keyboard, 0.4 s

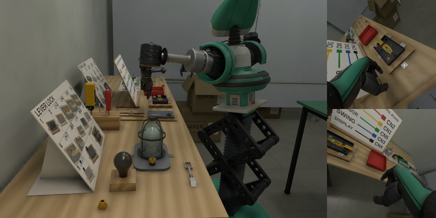R 184 329 1867, -1 100 1, -98 -1 20, 34, tips 15 13 125, 15 80 126, 6 44 74, -10 40 66, -21 39 59. L -78 407 1499, -5 99 -13, -8 -14 -99, 19, tips 15 -23 125, 15 -70 125, 6 -43 74, -10 -41 66, -22 -39 59. Base. Camera 488, 1 31 95, 100 -4 0

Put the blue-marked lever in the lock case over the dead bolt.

L> a16 f1 s24 q16 j3
